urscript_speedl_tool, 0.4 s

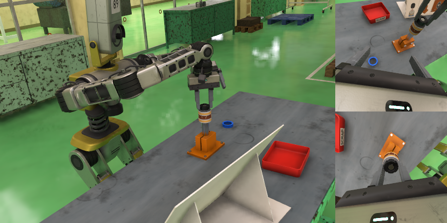R 100 467 1088, 0 100 0, -100 0 -9, 37. L 147 468 1271, 20 67 -72, -96 0 -26, 110. Base. Camera 663, -4 40 91, 100 9 0

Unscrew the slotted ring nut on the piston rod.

speedl(in_tool([-0.002, -0.002, 0.000, 0.00, 0.00, -2.09]), a=5) # right
rq_move(254) # right
speedl(in_tool([0.000, 0.000, 0.000, 0.00, 0.00, 0.00]), a=5) # left
rq_move(0) # left
set_base([0.000, 0.000, 0.000])
